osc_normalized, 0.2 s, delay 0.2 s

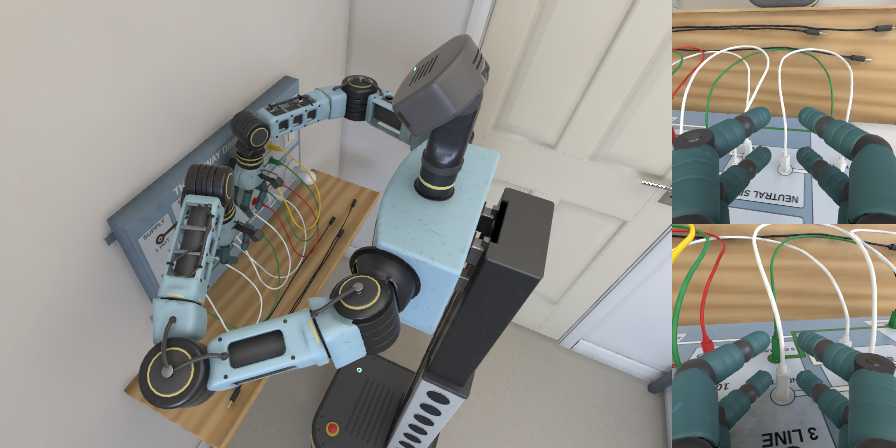R 490 -30 278, 7 14 -99, -1 99 14, 20, tips 19 -18 131, 19 18 131, -19 18 131, -19 -18 131. L 416 131 325, 7 -14 -99, 2 99 -14, 20, tips 18 19 131, 19 -18 131, -19 -18 131, -19 19 131. Base. Camera 2 545 1016, 26 -62 -74, -90 -43 5

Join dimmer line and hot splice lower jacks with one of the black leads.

[-0.172, 0.044, 0.007, -0.005, 0.011, -0.174, 0.64, 0.000, 0.000, 0.000, 0.000, 0.000, 0.000, 0.000, 0.000, 0.000, 0.000, 0.000, 0.000, -0.066, 0.047, -0.192, 0.009, 0.014, 0.159, 0.64, 0.000, 0.000, 0.000, 0.000, 0.000, 0.000, 0.000, 0.000, 0.000, 0.000, 0.000, 0.000, 0.000, 0.000, 0.000]
